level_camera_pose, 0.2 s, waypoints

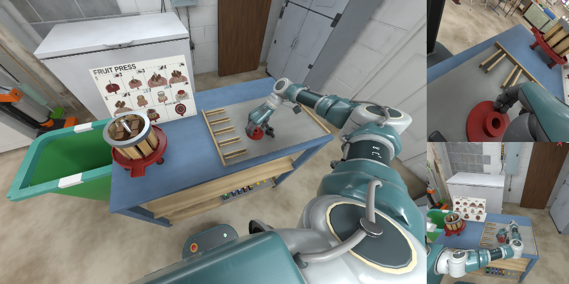R 214 559 458, 0 100 -1, -88 0 -48, 54, tips 15 12 125, 23 81 125, 6 81 125, -10 40 66, -21 39 60. Base. Head -18 55. Camera 591, 0 82 57, 100 0 0
R553640364500600499412500452054t500500500i500500500m500500500r500500500l500500500 B500500500 E500500

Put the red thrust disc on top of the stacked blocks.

R553640364500600499412500452051t500503500i500497500m500498500r500500499l501500500
